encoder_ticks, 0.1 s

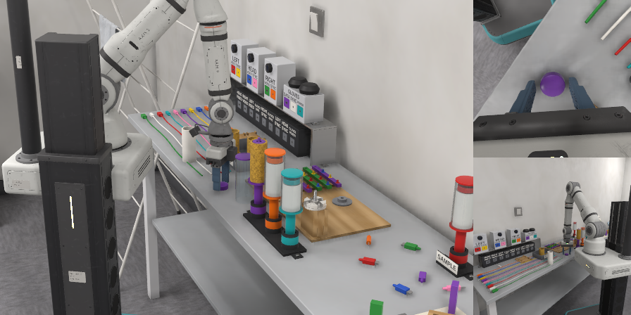R joints 77 37 139 1 5 25, 134 -328 18, 0 1 -100, 97 -23 0, 53. Torso joints 518. Base. Camera -1940 -694 919, 92 14 -36, 15 -99 0
2928,2464,3625,2065,2107,2330,53,518,0,0,2048

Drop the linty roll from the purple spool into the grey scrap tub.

2928,2464,3625,2065,2107,2329,53,518,0,0,2048
